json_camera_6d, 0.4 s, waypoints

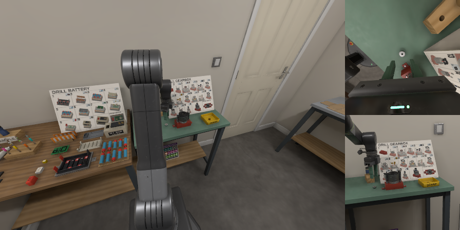R -42 10 811, 0 81 59, 23 -57 78, 40. Base. Camera 1427, 0 -80 -59
{"arm": {"position": [-0.042, 0.010, 0.811], "rotation": [-0.972, -0.135, 0.192, 0.235, -0.574, 0.784], "gripper": 0.040}, "base": [0.000, 0.000, 0.000]}

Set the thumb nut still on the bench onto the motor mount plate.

{"arm": {"position": [-0.045, 0.067, 0.853], "rotation": [-0.991, -0.078, 0.106, 0.132, -0.587, 0.799], "gripper": 0.040}, "base": [0.000, 0.000, 0.000]}
